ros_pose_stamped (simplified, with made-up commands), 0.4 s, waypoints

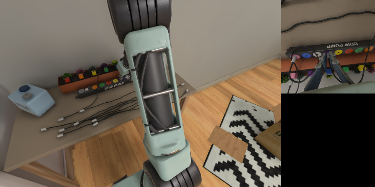R 624 -75 844, 54 7 -84, -20 98 -4, 11. Base. Camera -8 100 1348, 63 -30 -71, -43 -90 0
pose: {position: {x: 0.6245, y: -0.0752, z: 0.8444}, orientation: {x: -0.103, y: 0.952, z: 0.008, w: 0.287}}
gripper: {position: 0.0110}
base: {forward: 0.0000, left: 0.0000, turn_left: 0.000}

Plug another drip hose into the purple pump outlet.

pose: {position: {x: 0.6242, y: -0.0785, z: 0.8361}, orientation: {x: -0.156, y: 0.948, z: 0.020, w: 0.277}}
gripper: {position: 0.0000}
